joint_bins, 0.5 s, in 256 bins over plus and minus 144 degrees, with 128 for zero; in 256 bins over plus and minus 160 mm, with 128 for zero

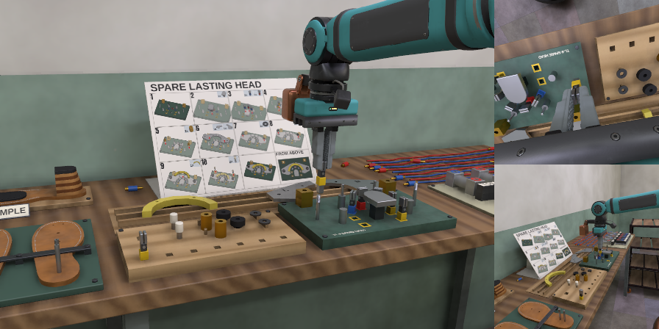R joints 54 1 97 1 82 0, 415 -492 130, 1 1 -100, 82 58 1, 10. Base. Camera 348 403 379, 23 -93 -28, -97 -24 2

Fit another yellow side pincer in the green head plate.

134 129 131 128 124 122 0 128 128 128
